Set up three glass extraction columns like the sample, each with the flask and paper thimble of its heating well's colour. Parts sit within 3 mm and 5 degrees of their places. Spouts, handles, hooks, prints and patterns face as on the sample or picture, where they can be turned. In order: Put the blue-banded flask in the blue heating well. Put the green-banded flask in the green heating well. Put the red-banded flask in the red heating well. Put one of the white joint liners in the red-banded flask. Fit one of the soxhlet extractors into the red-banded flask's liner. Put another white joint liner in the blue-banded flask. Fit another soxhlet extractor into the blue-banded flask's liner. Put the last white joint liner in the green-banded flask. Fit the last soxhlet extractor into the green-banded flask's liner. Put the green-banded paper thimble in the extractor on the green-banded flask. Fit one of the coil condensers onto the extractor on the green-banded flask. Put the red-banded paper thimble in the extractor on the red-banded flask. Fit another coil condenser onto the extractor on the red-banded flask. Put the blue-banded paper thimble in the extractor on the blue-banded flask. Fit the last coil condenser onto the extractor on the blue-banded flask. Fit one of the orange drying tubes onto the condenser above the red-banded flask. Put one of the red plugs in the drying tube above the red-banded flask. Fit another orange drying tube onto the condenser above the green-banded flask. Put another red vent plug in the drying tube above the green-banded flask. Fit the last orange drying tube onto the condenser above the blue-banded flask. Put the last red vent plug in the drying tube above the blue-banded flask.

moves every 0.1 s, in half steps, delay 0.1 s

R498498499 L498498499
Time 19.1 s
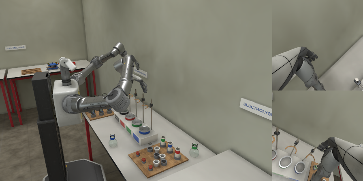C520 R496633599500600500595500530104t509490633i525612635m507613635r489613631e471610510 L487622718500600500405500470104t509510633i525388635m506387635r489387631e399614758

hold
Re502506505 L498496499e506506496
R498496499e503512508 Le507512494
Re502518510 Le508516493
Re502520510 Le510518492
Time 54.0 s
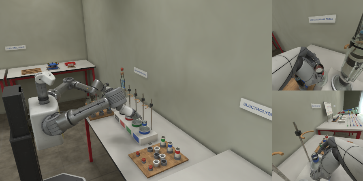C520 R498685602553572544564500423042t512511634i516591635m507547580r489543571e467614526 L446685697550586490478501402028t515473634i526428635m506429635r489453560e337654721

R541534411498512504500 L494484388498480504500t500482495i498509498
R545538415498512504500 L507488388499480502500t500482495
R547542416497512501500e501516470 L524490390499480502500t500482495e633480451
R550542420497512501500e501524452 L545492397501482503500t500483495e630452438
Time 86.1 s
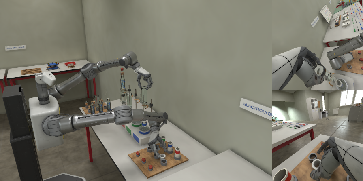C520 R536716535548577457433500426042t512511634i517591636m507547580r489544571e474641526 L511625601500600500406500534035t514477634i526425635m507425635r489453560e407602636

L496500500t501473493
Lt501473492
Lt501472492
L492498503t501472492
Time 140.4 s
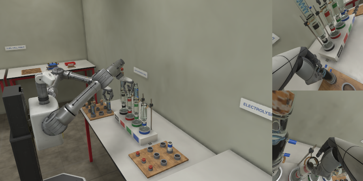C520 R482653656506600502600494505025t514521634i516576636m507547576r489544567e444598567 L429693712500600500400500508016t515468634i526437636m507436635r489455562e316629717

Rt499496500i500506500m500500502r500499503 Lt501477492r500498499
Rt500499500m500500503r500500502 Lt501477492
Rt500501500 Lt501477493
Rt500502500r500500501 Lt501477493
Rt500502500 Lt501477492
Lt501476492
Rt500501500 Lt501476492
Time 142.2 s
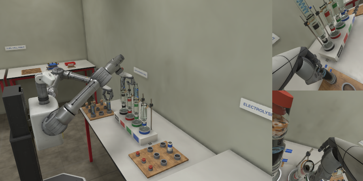C520 R482644657506600502600494505061t510498634i516604636m507547580r489543571e442595567 L429693712500600500400500508016t515469634i526438636m507436635r489453560e316629717

Lt500477492
Ri510511497m499496494 Lt500477492
Ri509513496m499498492 Lt500477492
Ri507508497m499498492 Lt500477492
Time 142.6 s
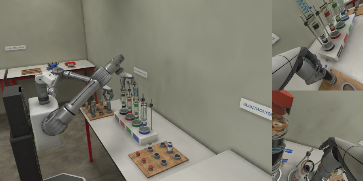C520 R482644657506600502600494505074t509490633i519615634m507546579r489543571e442595567 L429693712500600500400500508016t515469634i526437636m507436635r489453560e316629717

Ri502507496m500499494 Lt500477492m500510496
Ri501507496m500499497 Lt500477492
Ri501508495 Lt500477493
Ri501510493 Lt500477492
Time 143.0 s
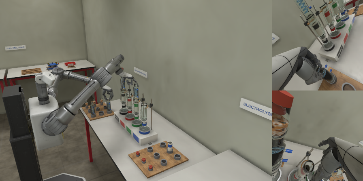C520 R482644657506600502600494505079t509490633i526626628m506543569r489543571e442595567 L429693712500600500400500508016t515469634i526437636m507435635r489453560e316629717

Ri501511493 Lt500477492
Ri501512491 Lt500477492
Ri501511491 Lt500477492
Ri501508492 Lt500477492
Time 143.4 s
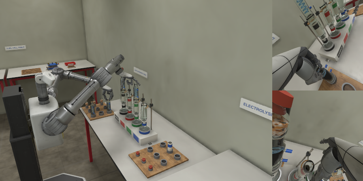C520 R482644657506600502600494505086t509490633i528640620m506543569r489543571e442595567 L429693712500600500400500508016t515469634i526437636m507435635r489453560e316629717

Ri501509490 Lt500477492
Ri501509491 Lt500477492
R497496496501500503500 Lt500477492
R488496497502502510500 Lt500477492
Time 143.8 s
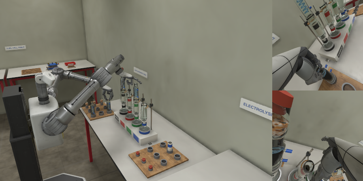C520 R482644657506600502600494505092t509490633i529653607m506543569r489543571e442595567 L429693712500600500400500508016t515469634i526437636m507435635r489453560e316629717

R479494497500504518500 Lt500477492
R474492499502506523500i500500499 Lt500477492
R471494500502506528500 Lt500477492
R470494497503506530500i499500500 Lt500477492
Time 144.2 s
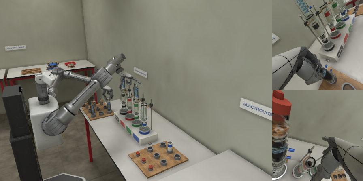C520 R478643657494600503600506503093t509490633i529655605m506543569r489543571e442596567 L429693712500600500400500508016t515469634i526437636m507435635r489453560e316629717

R470492497502506532500 Lt500477492
R470490497501506534500i500500501 Lt500477492
R472492498503506535500 Lt500477492
R475492497503508535500 Lt500477492
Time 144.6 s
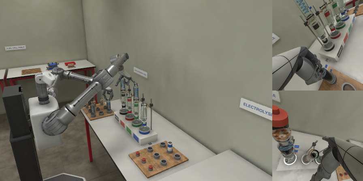C520 R470641657471596505596529498094t509490633i528655604m506543569r489543571e444600570 L429693712500600500400500508016t515469634i526437636m507435635r489453560e316629717

R475494497503508535500i500501498 Lt499477492
R478496496503506535500 Lt499477492
R480496495501506534500i500500499 Lt499477492
R482496496502506532500i500499501 Lt499477492
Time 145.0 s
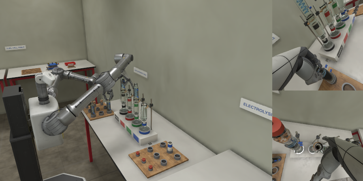C520 R464640657448585510585553494094t509490633i529656603m506543569r489543571e446606572 L429693712500600500400500508016t515469634i526437636m507435635r489453560e316629717

R485498495502506528500 Lt499477492
R487498494503504526500 Lt499477492
R489498495503504521500 Lt499477492
R494498495501502512500 Lt499477492
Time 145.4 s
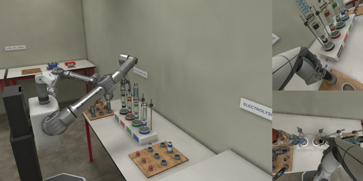C520 R460639657431571513571570492093t509490633i529655604m506543569r489543571e448611574 L429693712500600500400500508016t515469634i526437636m507435635r489453560e316629717

R495498496500500504500 Lt499477492
Lt499477492
Lt499477492
R500502496 Lt499477492
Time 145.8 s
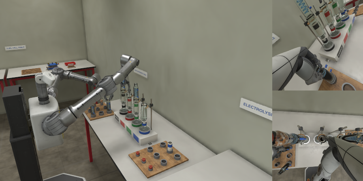C520 R459639657427567514566574492093t509490633i529655604m506543569r489543571e448613574 L429693712500600500400500508016t515469634i526437636m507435635r489453560e316629717

R498514495497500501500 Lt499477492
R496528494495502502500 Lt499477492
R496540494496502500500 Lt499477492
R498546495 Lt499477492
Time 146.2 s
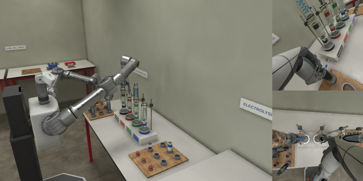C520 R459642657427567513566575490093t509490633i529655604m506543569r489543571e449614574 L429693712500600500400500508016t515469634i526437636m507435635r489453560e316629717

R498544495 Lt499477492
R499538497502500501500 Lt499477492
R499530497504500502500e511514490 Lt499477492
R499524497505500503500 Lt499477492
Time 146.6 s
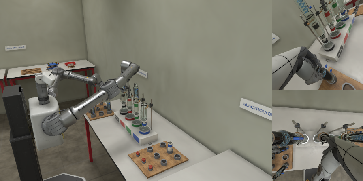C520 R459652657427567513566574489093t509490633i529655604m506543569r489543571e453618571 L429693712500600500400500508016t515469634i526437636m507435635r489453560e316629717

R496510498510500503500 Lt499477492
R496500498510500503500 Lt499477492
R497494496505500504500 Lt499477492
Lt499477492
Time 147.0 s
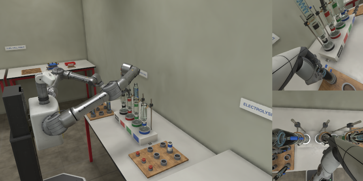C520 R459655657425564517564576494093t509490633i529655604m506543569r489543571e456619567 L429693712500600500400500508016t515469634i526437636m507435635r489453560e316629717

R499500497501500498500 Lt499477492
R501502498503500495500 Lt499477492
R498498495501500498500 Lt499477492m499511495
R495496496497500505500 Lt499477492
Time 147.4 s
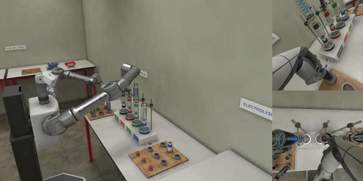C520 R459655658426565517565576494093t509490633i529655604m506543569r489543571e457619567 L429693712500600500400500508016t515469634i526437636m507435635r489453560e316629717

R499498497499500502500 Lt499477492
R501502498503500495500 Lt499477492
R500498496503500499500 Lt499477492
R495494496499500506500 Lt499477492
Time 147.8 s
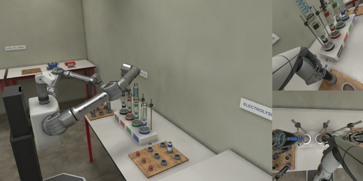C520 R459655658426565517565576494093t509490633i529655604m506543569r489543571e457619567 L429693712500600500400500508016t515469634i526438636m507435635r489453560e316629717

R499498497500500500500 Lt499477492
R499504497501500494500 Lt499477492
R497500496502500496500 Lt499477492
R497496496501500503500 Lt499477492
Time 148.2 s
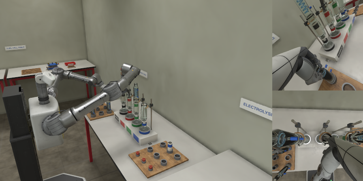C520 R459655657426565517565576494093t509490633i529655604m506543569r489543571e457619567 L429693712500600500400500508016t515469634i526438636m507435635r489453560e316629717

R500496496497500501500 Lt499477492
R500496496494500499500 Lt499477492
R498490495493500497500 Lt499477492
R498482495495500497500 Lt499477492
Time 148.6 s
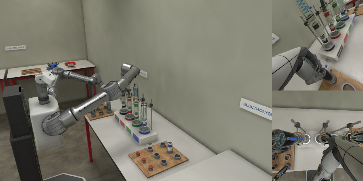C520 R459655657425565516564576492093t509490633i529655604m506543569r489543571e456619568 L429693712500600500400500508016t515469634i526438636m507435635r489453560e316629717

R498472495 Lt499477493
R499466497 Lt499477493
R497476496 Lt499477492
R497490496 Lt499477492
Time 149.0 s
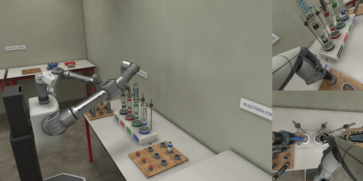C520 R459650657426566514565575491093t509490633i529655604m506543569r489543571e453617571 L429693712500600500400500508016t515469634i526438636m507436635r489453560e316629717

Lt499477492
Lt499477492
R499494497 Lt499477492
R499480497 Lt498477492
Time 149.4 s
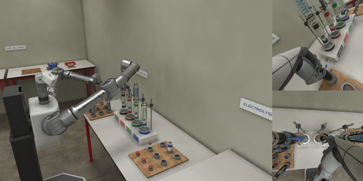C520 R459648657426566514565575491093t509490633i529655604m506543569r489543571e453616571 L429693712500600500400500508016t515469634i526438636m507436635r489453560e316629717

R497462496 Lt498477492
R497446496 Lt498477493
R497442496 Lt498477493
R495462496 Lt498477492
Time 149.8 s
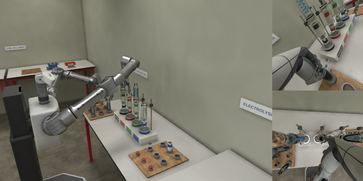C520 R459640657426566514565575491093t509490633i529655604m506543569r489543571e450614574 L429693712500600500400500508016t515469634i526438636m507436635r489453560e316629717

R496486494 Lt498477492
R500498496 Lt498477492
Lt498477492
Lt498477492
